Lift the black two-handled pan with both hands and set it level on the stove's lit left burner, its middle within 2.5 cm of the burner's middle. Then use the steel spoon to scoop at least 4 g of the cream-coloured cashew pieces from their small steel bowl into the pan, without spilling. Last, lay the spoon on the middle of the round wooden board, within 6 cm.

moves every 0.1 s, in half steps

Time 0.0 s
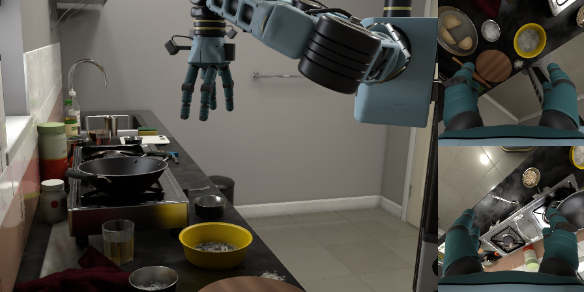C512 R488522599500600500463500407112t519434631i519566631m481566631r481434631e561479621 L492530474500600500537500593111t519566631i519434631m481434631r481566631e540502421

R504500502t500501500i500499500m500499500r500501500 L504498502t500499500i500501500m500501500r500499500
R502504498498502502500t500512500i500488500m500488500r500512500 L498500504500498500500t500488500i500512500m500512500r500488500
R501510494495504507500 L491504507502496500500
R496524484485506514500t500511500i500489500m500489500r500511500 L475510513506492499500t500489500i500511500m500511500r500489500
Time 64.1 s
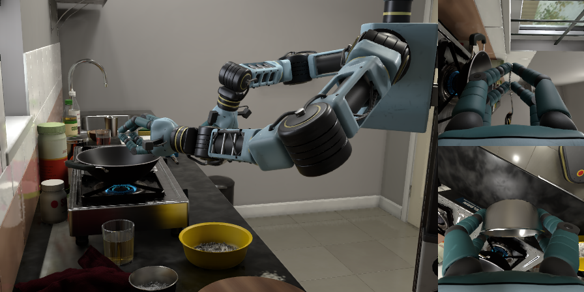C512 R496575574478595520561530426072t519457631i519545631m481547631r481455631e558520622 L445552519412500547500400500000t518506631i519494631m481493630r481506630e535535432

R504494504475500515500 L397490495479494512500
R504494504470500519500 L401490499477494513500
R504494504468500520500 L408490502475496513500t501478487
R504496504468500520500 L428492508468496516500
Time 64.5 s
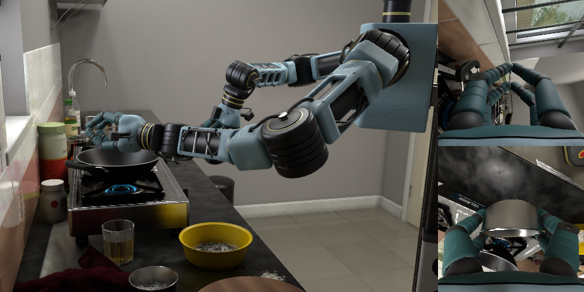C512 R496574574468595505558524422072t519457631i519545631m481547631r481455631e564522630 L425550518410499544508401514000t518506631i519494631m481493630r481506630e529538440

R505496506466500520500 L453492513460498521500
R507496505466500522500 L484494522453498525500e472484523
R507494505466500522500 L506494532447498528500
R507496505466500522500 L521494540443500528500
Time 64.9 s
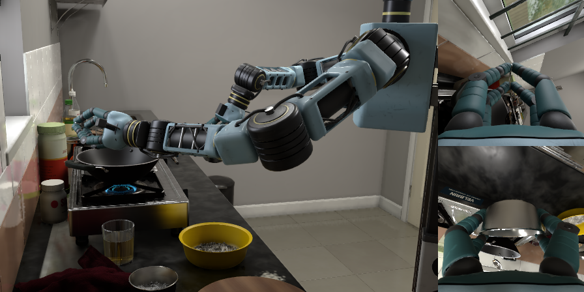C512 R496573574458590489556516419072t519457631i519545631m481547631r481455631e572526638 L419549520410499544518408535000t519506631i519494631m481493630r481506630e524536444

R507498505466500522500 L527490547441500529500
R506500503466500522500 L532482557439500531500
R504500504466500520500 L535474565439500531500
R505500506466500520500 L538468572437500533500
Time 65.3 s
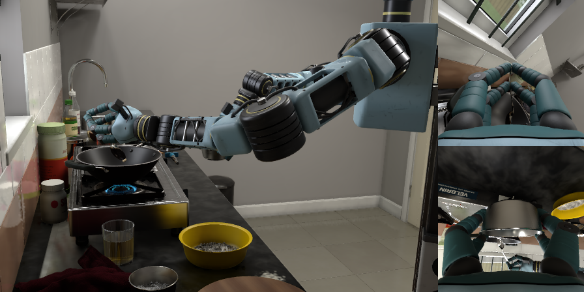C512 R496573574446579470554505416072t519457631i519545631m481547631r481455631e582531643 L424547530410498544534434567000t519506631i519494631m481493630r481506630e521533446

R505500506466500522500e553516524 L543466578435500533500
R507500505466500522500 L545472582433500534500
R507500505466500522500 L545478584435502531500
R507502505466500522500 L540488574445502528500
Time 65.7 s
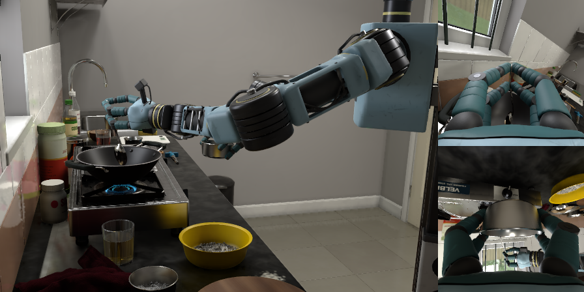C512 R496573575438564456554495416072t519457631i519545631m481547631r481455631e591534647 L431542543411498545543472586000t519506631i519494631m481493630r481506630e516530452

R504504504468500522500 L533490561456502523500
R504504502468500520500 L520476534475500513500
R504504502470500519500 L509456509492500503500e489476505
R504502502475500515500 L499430488508500497500m500529481r500476485e493466489
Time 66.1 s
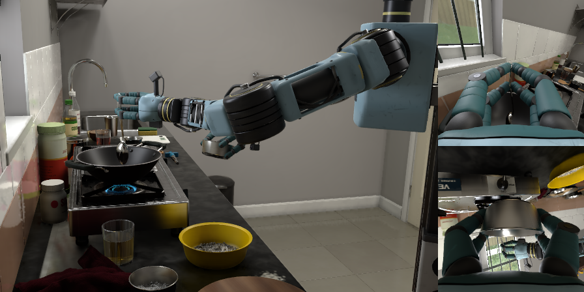C512 R496573575431547445555486418072t519457631i519545631m481547631r481455631e597537648 L434539551411498545545492589000t519506631i519494631m481493630r481506630e514528456

R504502502481500512500 L494416479513500494500
L494422479513500494500
L494440485511500495500
L497466492
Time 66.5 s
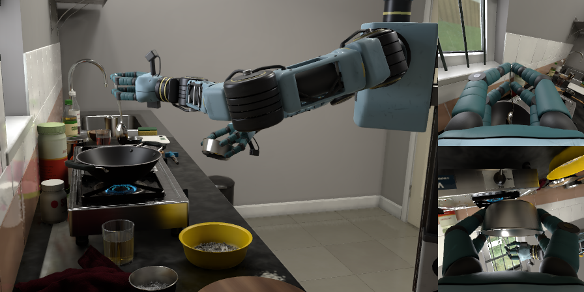C512 R497573575429539441556482419072t519457631i519545631m481547631r481455631e599537649 L433526548411498545545485588000t519506631i519494631m481493630r481506630e513523453

L500484496
hold
hold
hold
hold
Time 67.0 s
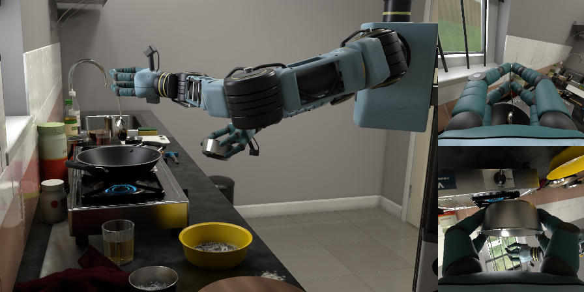C512 R497574575429539441556482419072t519457631i519545631m481547631r481455631e599537649 L433524547411497545545483588000t519506631i519494631m481493630r481506630e513522452

hold
hold
R504498496 L504498498
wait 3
L502498500
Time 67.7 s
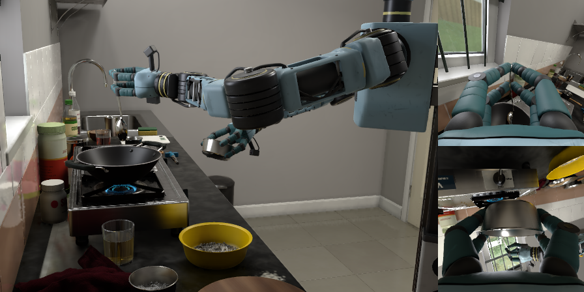C512 R497573575429539441556482419072t519457631i519545631m481547631r481455631e599537648 L433524547411497545545483588000t519506631i519494631m481493630r481506630e513522452

R502500500
L504498502498500500500
R502498500496500502500 L521494512494500503500
R504498498491500507500 L545490527489502505500
R506498495481500512500 L585484555479502512500
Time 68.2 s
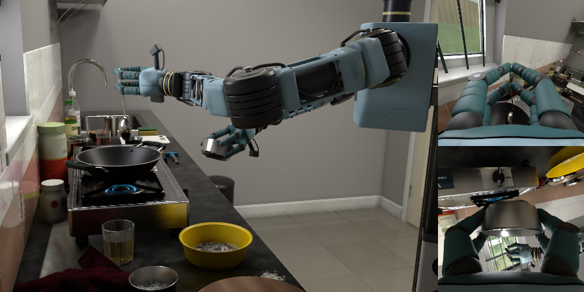C512 R497574575428535440557480420072t519457631i519545631m481547631r481455631e599537649 L437523550411498545545488588000t519506631i519494631m481493630r481506630e513522453

R504500500472500517500e456430517 L620482581470504517500e487514542
R503502510466502522500e445426512 L648482600464504522500
R504502514464502524500e452452501 L659484609460504523500
R505504509462500524500 L665490611458504523500
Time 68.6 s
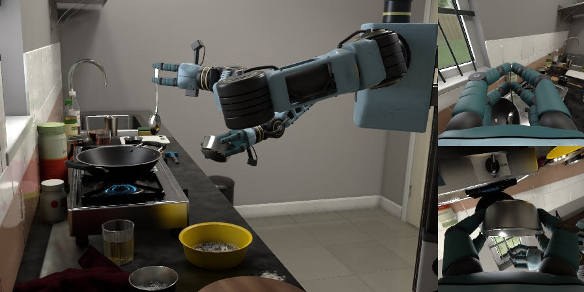C512 R496573576424514436559473424072t519457631i519545631m481547631r481455631e592528650 L461521566412497548547512587000t519506631i519494631m481493630r481506630e510524461

R506502501460498525500 L665500610458506523500e487526616
R506504499462498524500 L665510608460506523500e508562628
R506504499464500522500 L661520607462506522500e537598635
R504502498472500517500 L656528603462504522500e561610636
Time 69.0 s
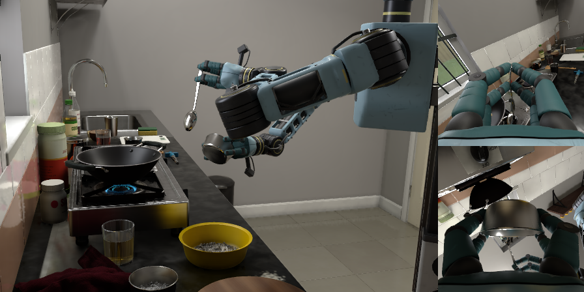C512 R497574576425489435564465432072t519457631i519545631m481547631r481455631e589532647 L488523585414498551547538580000t519506631i519494631m481494630r481506630e510532482

R504500500479500512500 L650534600464504522500e571588631
R504500498 L641538589466504520500e565556616
L623542575470504517500e565544593
L587544545477504513500t500478487i500530480m500528482r500475484e550534553
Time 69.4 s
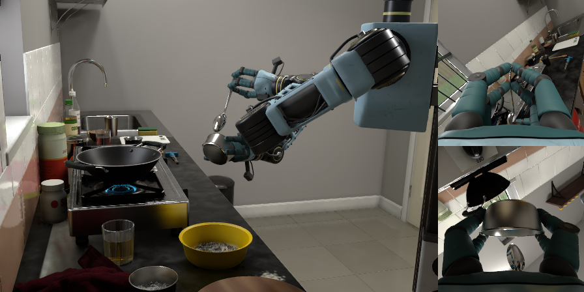C512 R497574576425482436566463434072t519457631i519545631m481547631r481455631e587535645 L511530601415498553542558570000t519506631i519494631m481494630r481506630e522545503

L548544517485504508500
R500498496500502502500 L515540494492502505500
R500500496498502502500 L498536482494502505500
R500500498494500503500 L492534481492502505500
